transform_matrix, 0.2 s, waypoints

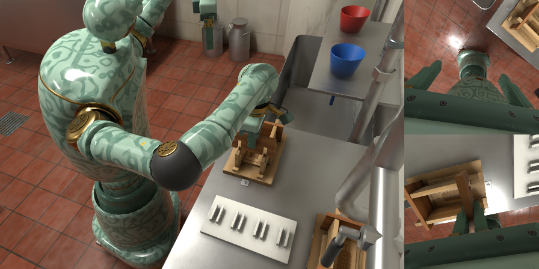R 511 -187 131, 1 0 -100, -37 -93 0, 10. L 396 111 299, 0 0 -100, 0 -100 0, 110. Base. Camera 419 -761 758, -6 69 -72, 100 2 -6
right matrix: 0.927 -0.375 0.006 0.511 -0.375 -0.927 -0.002 -0.187 0.007 -0.001 -1.000 0.131; gripper: 0.010
left matrix: 1.000 0.000 -0.001 0.396 0.000 -1.000 0.000 0.111 -0.001 0.000 -1.000 0.299; gripper: 0.110
base: 0.000 0.000 0.000

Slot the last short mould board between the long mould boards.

right matrix: 0.927 -0.374 0.006 0.511 -0.374 -0.927 -0.002 -0.187 0.006 -0.001 -1.000 0.112; gripper: 0.000
